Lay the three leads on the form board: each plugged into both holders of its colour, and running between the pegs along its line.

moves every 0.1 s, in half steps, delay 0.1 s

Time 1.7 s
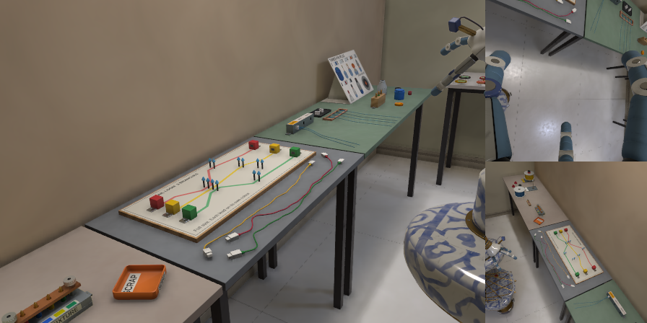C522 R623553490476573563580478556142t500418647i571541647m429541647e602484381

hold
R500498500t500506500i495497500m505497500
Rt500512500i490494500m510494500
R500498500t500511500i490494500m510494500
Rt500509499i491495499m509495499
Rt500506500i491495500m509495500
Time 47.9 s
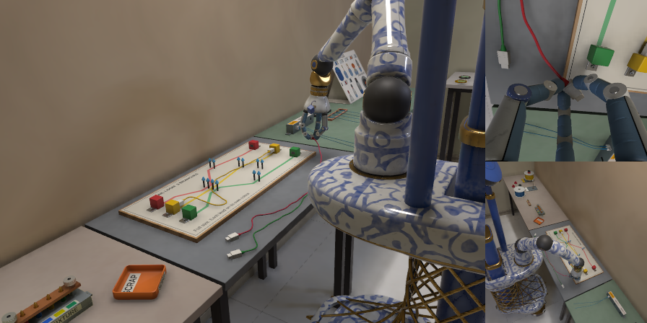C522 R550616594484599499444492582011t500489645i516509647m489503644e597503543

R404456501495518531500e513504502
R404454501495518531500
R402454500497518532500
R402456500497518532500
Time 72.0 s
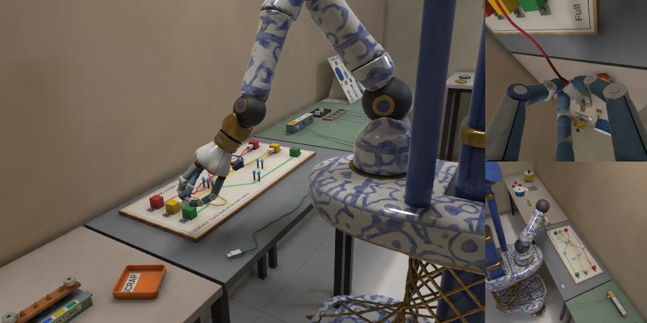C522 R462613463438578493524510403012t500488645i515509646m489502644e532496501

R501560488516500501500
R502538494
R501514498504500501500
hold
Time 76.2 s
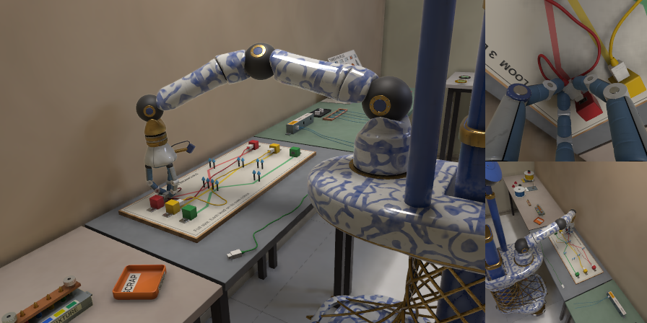C522 R437631517506600499477501403012t500488645i515509646m489503644e510542526

hold
R500496500
R500478500
R499456494500500503500
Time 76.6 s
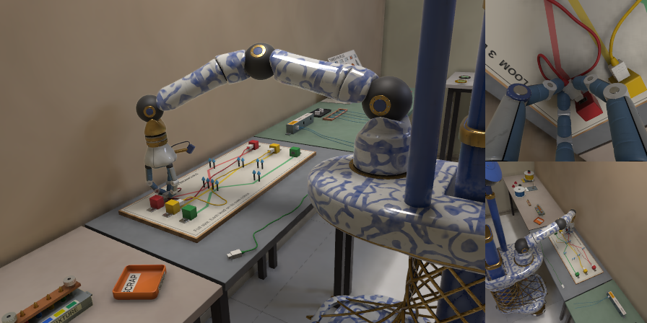C522 R436629517506600499477501403012t500488645i515509646m489503644e510541526

R492432480502500511500
R482418466503502520500
R477418450505502528500e529430493
R472424439505502535500
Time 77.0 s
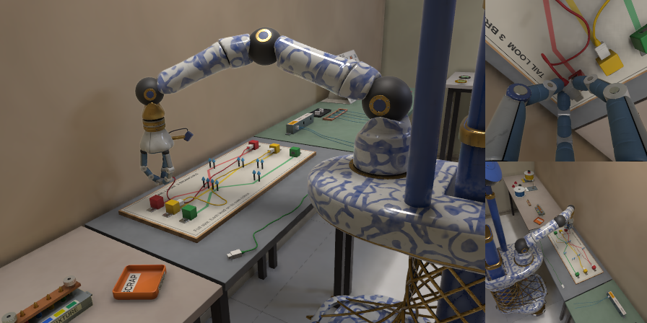C522 R433614511493600502476500403012t500488645i515509646m489503644e515528524

R468428434507502539500
R467428433507504539500
R468428431504504539500
R469430432504502539500
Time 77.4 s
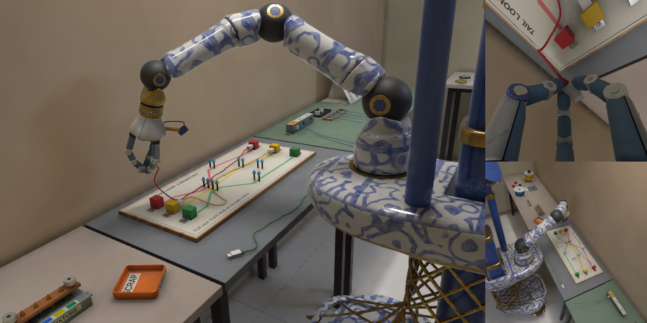C522 R426599497466594507474498403012t500488645i515509646m489503644e521514518

R470432435507502539500
R468434438506502536500
R466444454505504531500e510474458
R463458476503506524500
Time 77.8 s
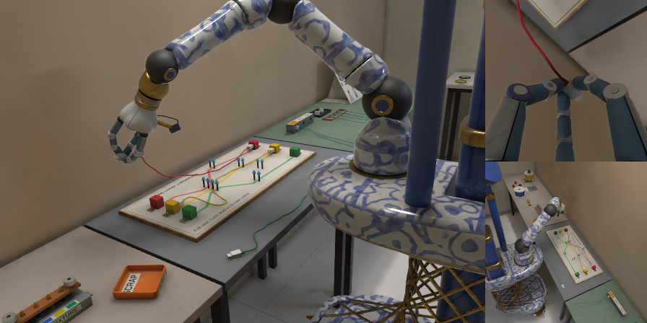C522 R418585485444582512473495404012t500488645i515509646m489503644e524505508

R447478507502510514500i484491491
R432492531501514506500
R421506547502518501500
R421508550502518501500
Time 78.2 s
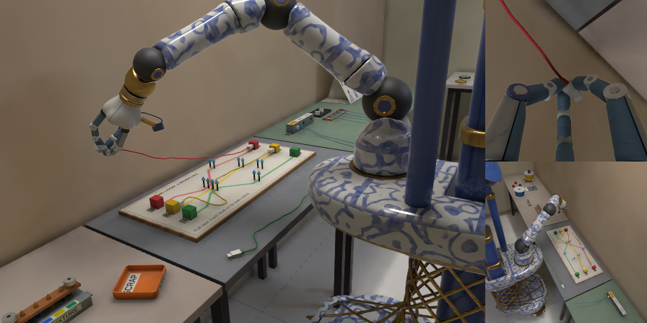C522 R405583490441578518464494407012t500488645i515510646m489503644e517512505

R438510540503514500500
R457508526503510500500
R478504514
hold
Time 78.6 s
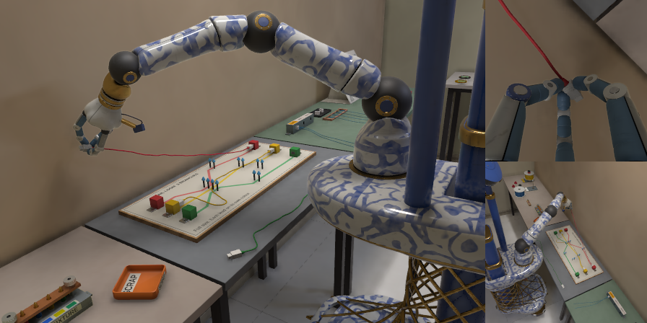C522 R395585496443579523457496410012t500488645i515510646m489503644e509522502

hold
hold
hold
hold
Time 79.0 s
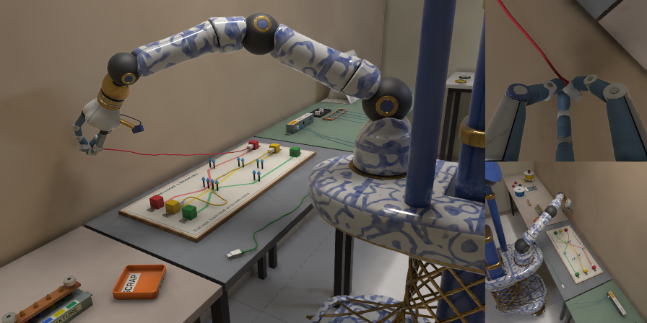C522 R395585496443578524457496410012t500488645i515510646m489503644e509522502

hold
hold
hold
R493518495503502500500
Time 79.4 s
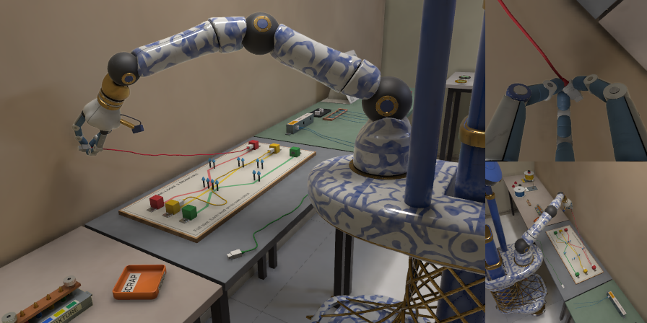C522 R395585496442578524457496410012t500488645i515510646m489503644e509522502

R486542492507502497500
R475568487513504495500
R472580485516504494500
R477582484514504498500
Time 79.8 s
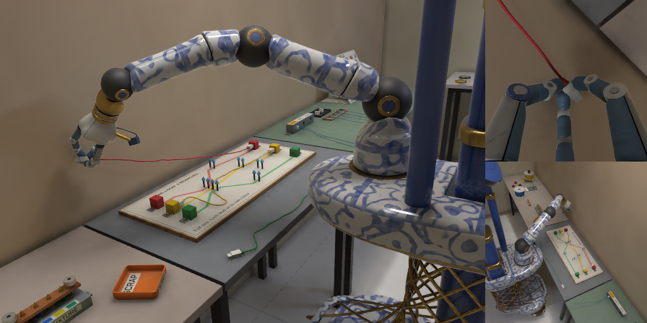C522 R391597494446578531455504411012t500488645i515510646m489503644e503533495

R484576489512502501500
R491570491508502503500
R494570491507502505500
R496558492e494534491
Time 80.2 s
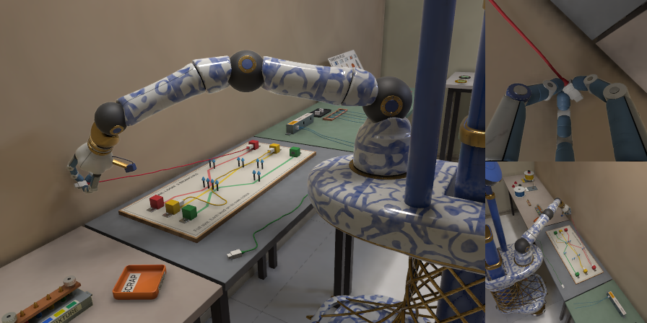C522 R389612492445575537454509412012t500488645i515509646m489503644e499544489

R502544494504500501500e495526497
R513522492503496495500
R526502484502492490500
R544482472501486488500
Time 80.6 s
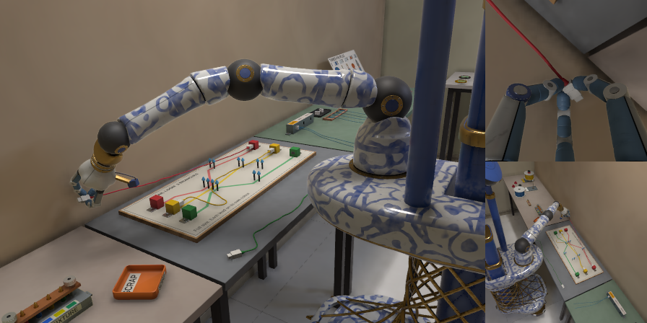C522 R391618490447576537456513411012t500488645i515509646m489503644e499545489

R561474458500482490500
R578466447498478496500
R588462447494474501500
R597460453490472500500e563392532
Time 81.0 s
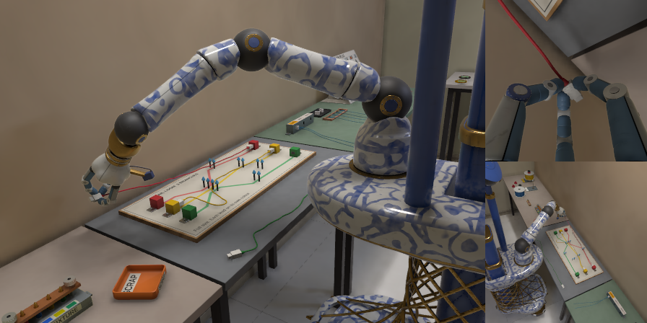C522 R406612480443577528471513405012t500488645i515510646m489503644e507524493

R601462456488472499500e567404533
R604468460490470500500e569414524
R605474461493470500500e570420515
R609478466494470498500e571428511
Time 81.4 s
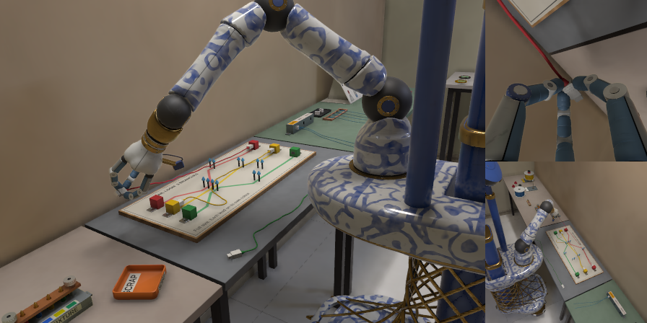C522 R427605471438578511492507401012t500488645i515510646m489503644e521505497

R610480472494470498500e574436510
R610482479494470498500
R608484485494472498500
R596492489495474497500
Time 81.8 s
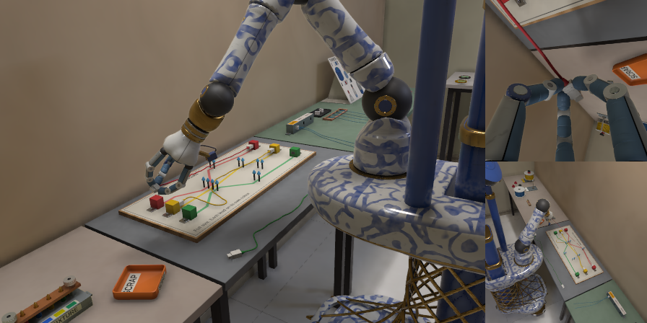C522 R449601466437578495512503401012t500488645i515510646m489503644e537493500

R579504492501478496500
R552528488507486497500
R533550481513492502500
R514564480517496504500
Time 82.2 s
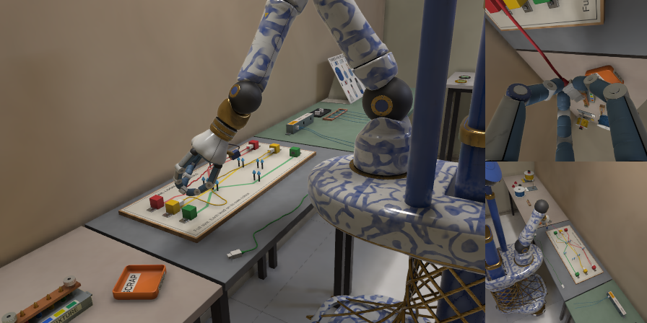C522 R462606464438578491523508403012t500488645i515509646m489503644e538493503

R507568483517498504500
R502566487516500501500
R499560487516500501500
R500538493i485490491
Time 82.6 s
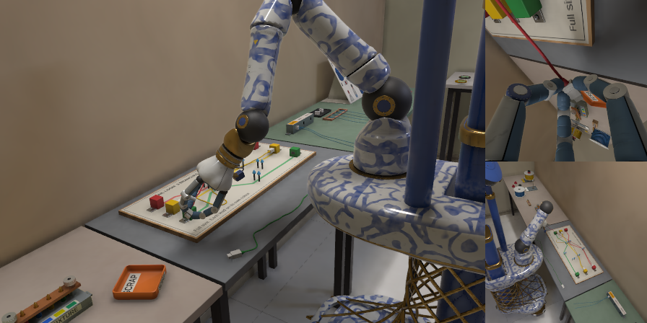C522 R462619461437578500524519405012t500488645i515509646m489503644e524503502

R500514497504500501500
hold
Rt500505497i487491492m507501497
Rt500503499i489493494m505502499
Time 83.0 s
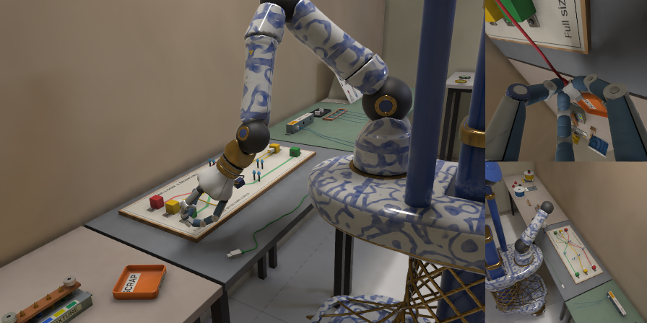C522 R462621461437577502524521405012t500488645i515509646m489503644e522505501

Rt500504498
R500500500
R496504499500502500500m506501498
R487508501500506500500
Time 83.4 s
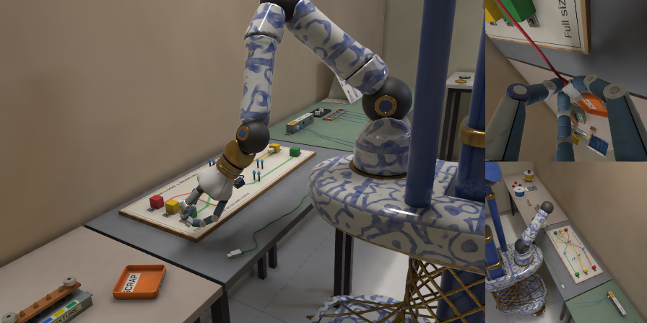C522 R462621461437577502523521405013t500488645i515509646m488503645e522505501

R471500504494510498500
R453488508490516498500
R432476516487526501500
R416474522489534502500t500505498i490494495m507500497
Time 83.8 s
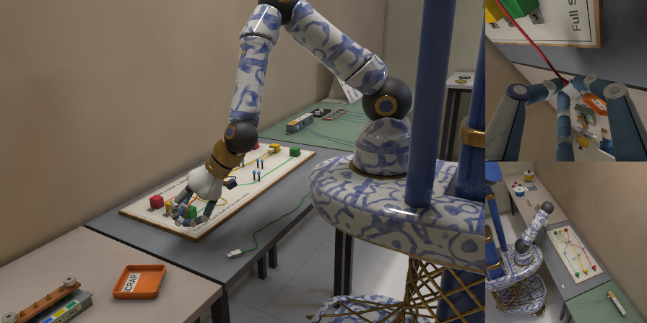C522 R452620462438578505512515402013t500488645i515509646m488503645e521507501

R409478529492538501500
R408484533493538503500
R412488541495540504500t500506497i488492494m509499496
R417490552498540503500t500507496i486491493m510498495
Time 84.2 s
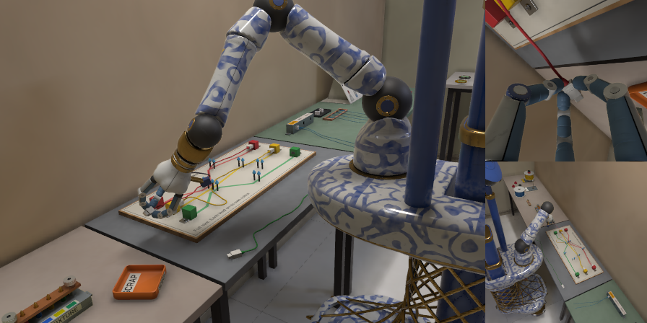C522 R434617470440578518484510402012t500488645i515509646m488503644e516511498

R423492558498540503500t500508496m511498495
R428494564496540502500i485491492
R436494567496538502500
R446494567497534500500e476544510
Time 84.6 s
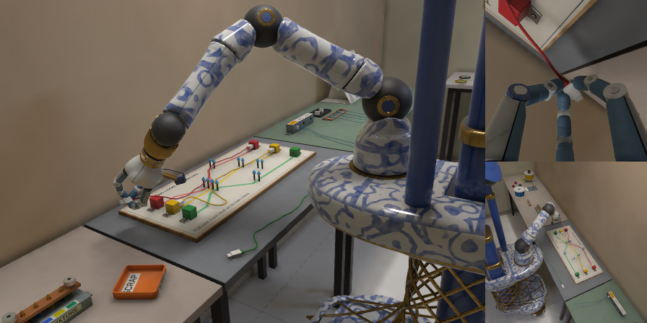C522 R418615483447579532457507410012t500489645i515510646m489502644e510520498

R464494558498524499500
R483496549498514496500t500504498i489493495m506500498
R506494543494502491500
R523494543491490484500
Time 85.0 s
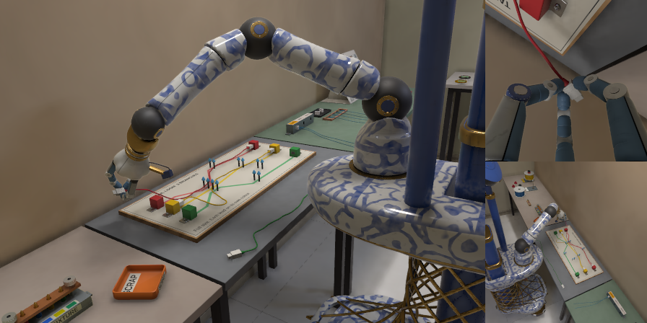C522 R414615494454582535447507415012t500488645i515510647m488503644e508524502

R539494552489482478500m507500497
R546494557485478472500
R546494559483476471500i488492493m508499496
R547494562483476471500t500506497i486491492m510499496e531510581
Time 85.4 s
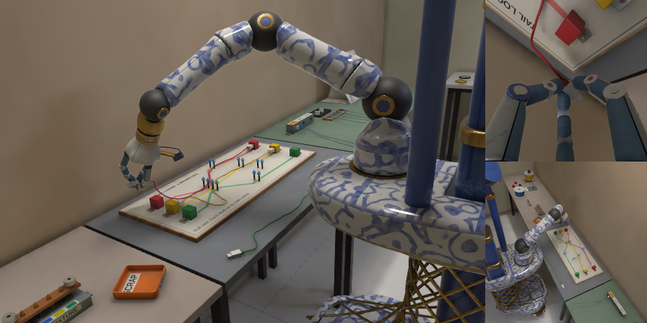C522 R423614505465591521461507408012t500488645i515510647m489503644e515522516

R546498559485478470500t500507496i485490491m511498495e524524573
R544504555484480467500
R539516545485484465500i485491492
R535530534489490463500t500507497
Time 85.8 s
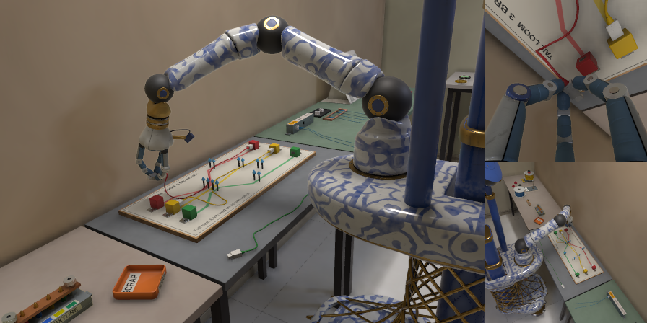C522 R432614516484599507476503403012t500488645i515509646m489502644e518528529

R527542521492494465500
R518546510493498471500
R509546504497500480500
R502544497499500487500
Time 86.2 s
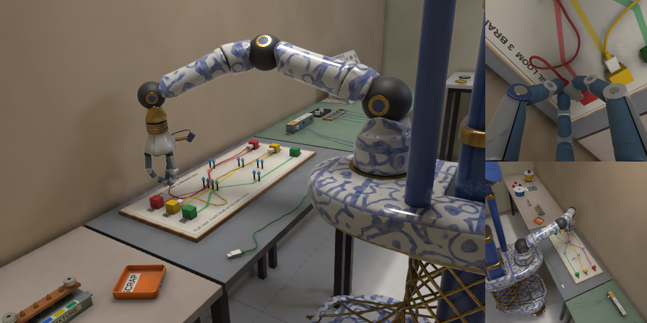C522 R437624518505600502480503402012t500489645i515509647m489502644e512539527

R499540494
R496534495
R497520498
hold
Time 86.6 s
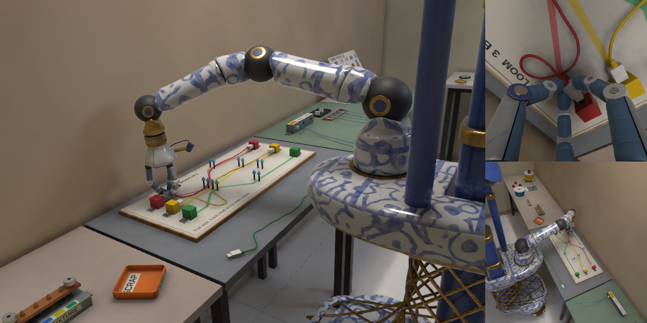C522 R437631518508600502480504402012t500489645i515509647m489502644e510544526

hold
hold
R497500498498498496500
R492500494495498494500
R493500493495498494500
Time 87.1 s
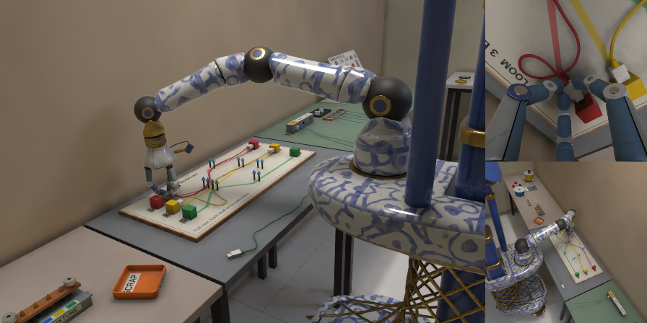C522 R436631517509600501481503402012t500489645i515509647m489502644e508546524

R495498494
R496500492
R494500491
R495500494
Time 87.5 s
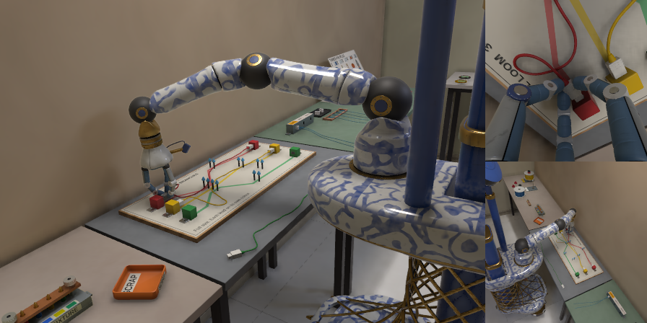C522 R435631516511599500481502402012t500488645i515509647m489502644e507548522

R494498491i485491491m510500496
hold
R496498492
hold
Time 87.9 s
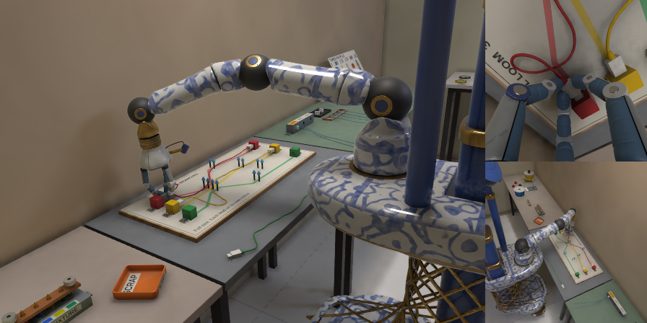C522 R435631515511599500481502402012t500487646i516507646m489501644e506548521

Ri484494492m509501496
hold
R495500489
R494500488
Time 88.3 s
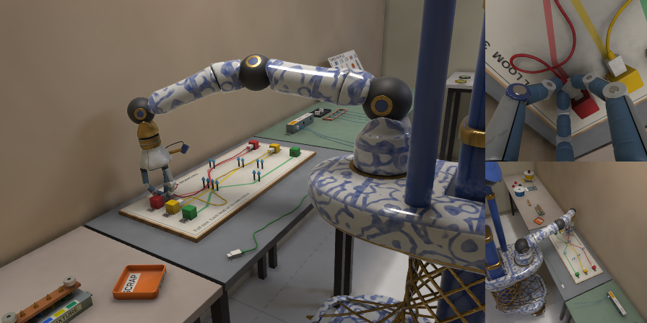C522 R435631515512599500481502402012t500486646i516507646m489501644e506548521

R494498488
R494498488
Rt500510495i483496492m508502497
hold
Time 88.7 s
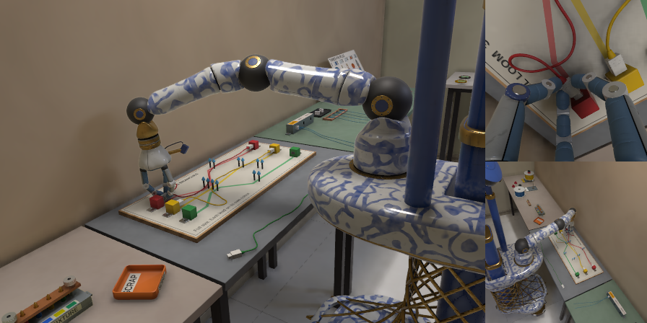C522 R434631515512599500481502402013t500485646i517506646m490501644e506548521

R497498490
R501498498
R507498507
R511498512t501511494m507501497
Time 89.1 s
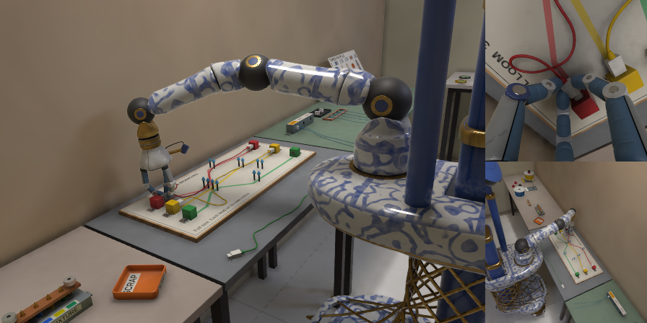C522 R435631516511599500481502402012t500487645i515508646m489502644e507548522

R511498515
R509500511t501506497i488492493
R504500505t501503499i490492495m507501498
hold
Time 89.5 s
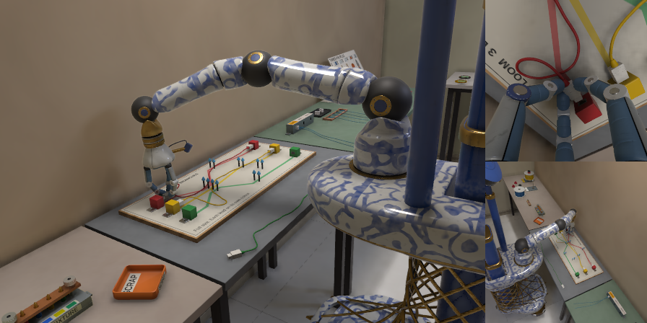C522 R437631518511599500481502402012t500489645i514510646m488502644e508546524

hold
R500502500498498503500
R500502500497496508500
R497502498
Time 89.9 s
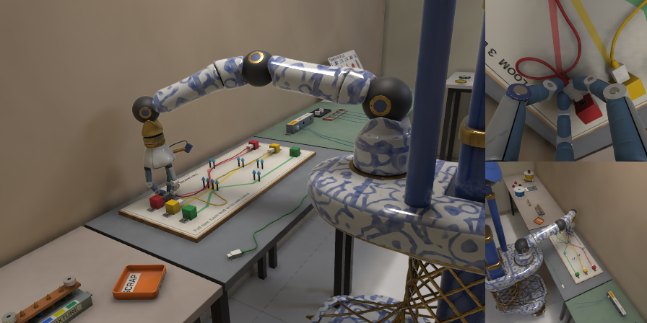C522 R437631518509600499483500402012t500488645i515510647m488502645e509545526

R495500494
R496500492
R497498493
R496498492
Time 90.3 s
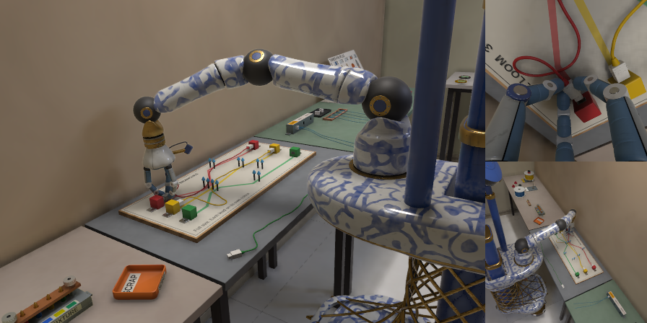C522 R436631517508600499483500401012t500488645i515510647m488502645e509545525

R493500493i489492494
R493500493
R496500492
R497500493
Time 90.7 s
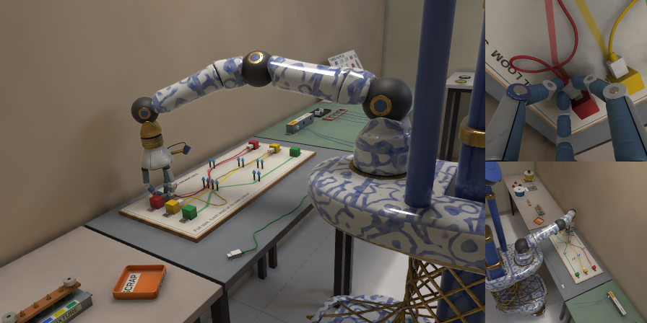C522 R435631515508600499483500401012t500487645i516509647m489502644e508546524

Rt500507497i486492493m508501497
Rt500508496i485492492m509501496
Rt500509496m510500496
Rt500510495i482491490m512499495
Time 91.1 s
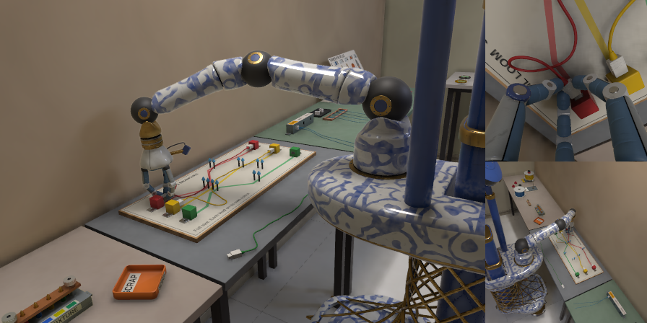C522 R434631515508600499483500401012t500488645i516508647m489502644e508546524

R496500492t500512494i480489488m514498493
R494500488
R491500484i479489487
R491500481i478490487
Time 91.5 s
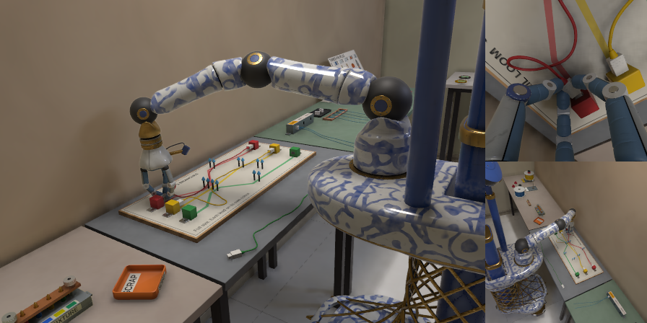C522 R434631515508600499483500402011t500487646i516507646m490501644e507547523

R489500480
R491500479t501514493i478492488
R492498480t501514493i477493488m512500495
R493498485i479492488m514498492
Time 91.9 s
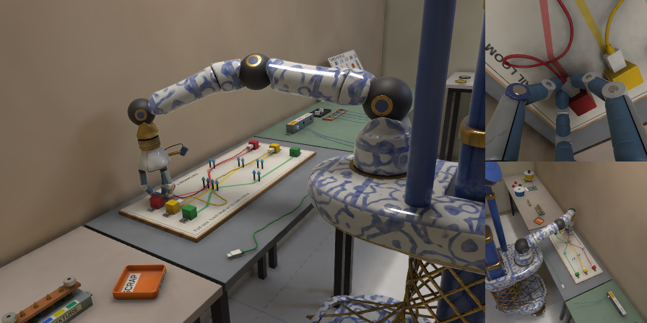C522 R433631513508600499482501402012t500486646i516506646m490499643e506548521

R496498492
R500498500e506502512
R505500503
R505500506
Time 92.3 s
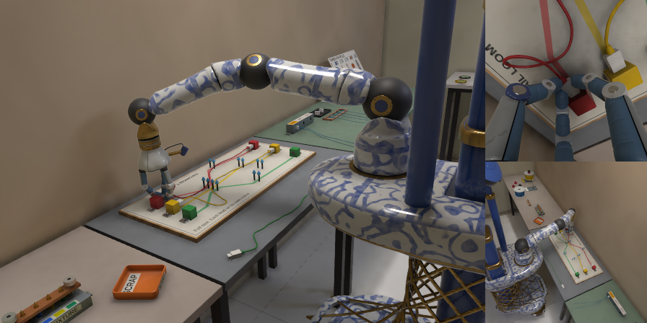C522 R434631514508600499483500401011t500487646i515507646m490499643e507547523

R505498506i480489488
R505498506
R505498506t500506497i487490493m510501496
Rt500507496i486487491m512500494
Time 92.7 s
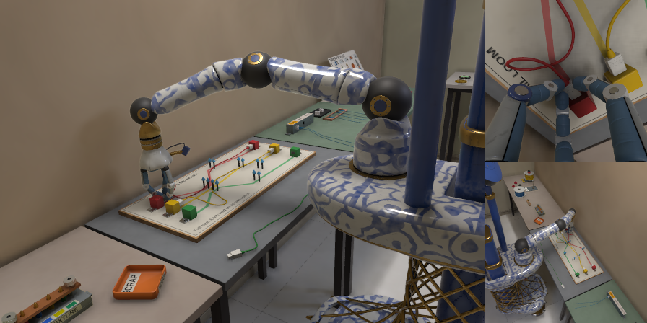C522 R434631514508600498483500401010t500489645i514510647m490500643e508547524

Rt500508496i483484489m514499493
Rt500509495i482483487m516498491
Rt500506497i485488491m512497494
R502500504t500502499i495495497m504499498
R500500503t500499500i501500500m499500500
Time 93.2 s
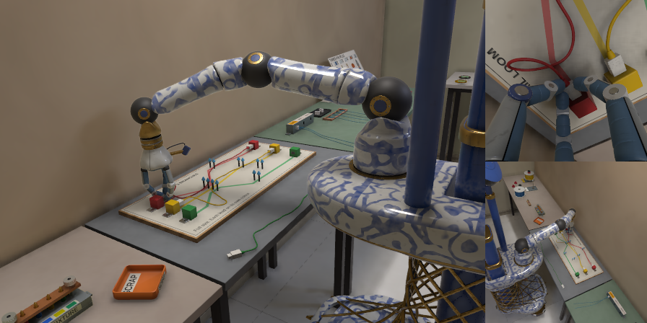C522 R434631515508600498483500401010t500490645i514511647m490500643e508547524

Rt500498500i501500500m499501500
Rt500498500i501500500m498501500
R500500500t500497500i502500499m498502500
Rt500493501i505502500m495505501
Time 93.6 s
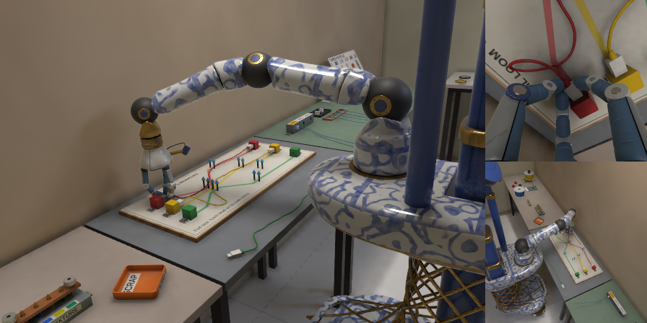C522 R434631515508600498483500401015t500487645i517512647m487501643e508547524

Rt500492501i505501499m494507502
Rt500493501i502500500m495507502
R502496501i500498500m497506502
R503478502500508500500
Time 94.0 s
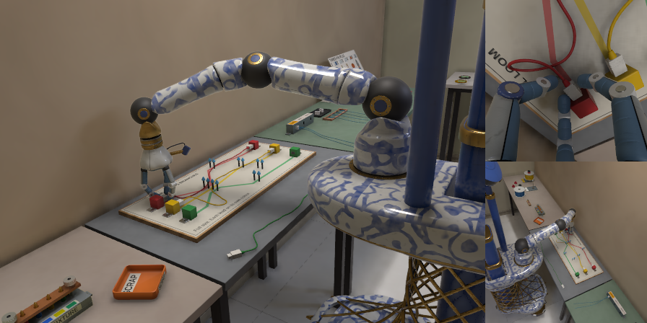C522 R434631515508600499483500401028t500479646i520512647m482508646e508547524

R506460502499516502500t500498500i500499500m497505501
R514450508499524504500
R523452519499530512500
R541464536499538519500m499500500
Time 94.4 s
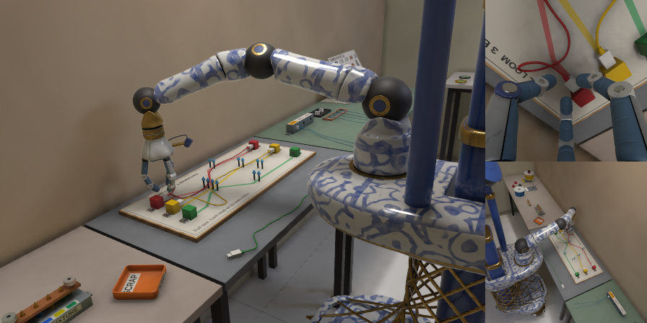C522 R437622517503600498468499405031t500477646i520512647m479512647e513538528

R556478549498544528500m500499500
R567486557499548533500e606414562
R572486561499550536500e608414544
R575486560499552536500
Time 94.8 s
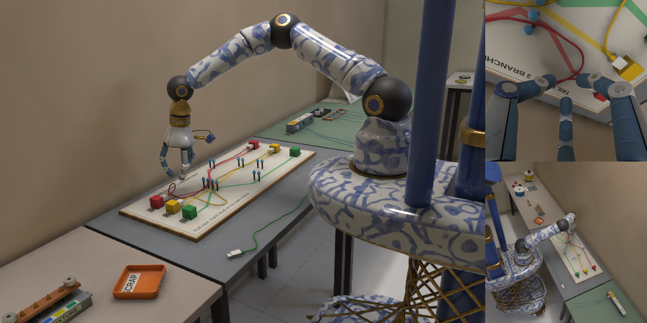C522 R449618528480598500439488422031t500477646i520511647m479512646e533520540

R575488560498552535500
R574488559498552535500
R571488555499550533500
R554490538498538523500
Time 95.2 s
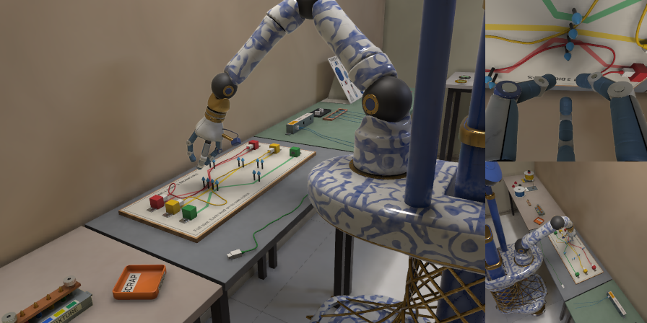C522 R463616541458590511420469448031t500477646i520511647m479512646e547501532

R534498521498526513500
R524506514497518508500
R524498512497516508500e456478403
R525492513498516506500e458484407
